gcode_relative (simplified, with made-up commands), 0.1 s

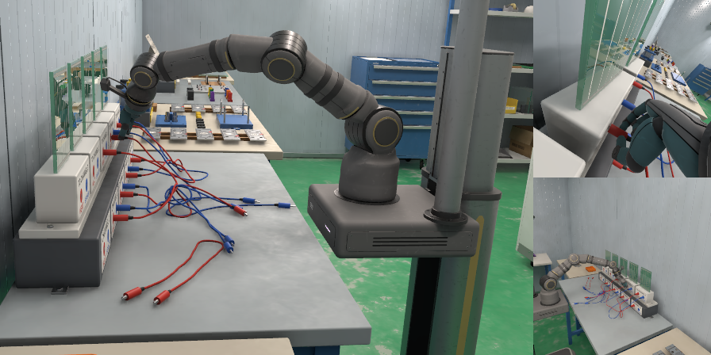R 630 -192 128, 35 5 -94, -5 -100 -7, 1, tips 11 30 89, 15 49 92, 5 38 53. Base. Camera 501 1276 439, -15 -95 -26, -99 15 5

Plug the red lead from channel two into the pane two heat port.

G91 G1 X0.1 Y0.1 Z0.6 A3.0 B0.0 C0.0 S0.0
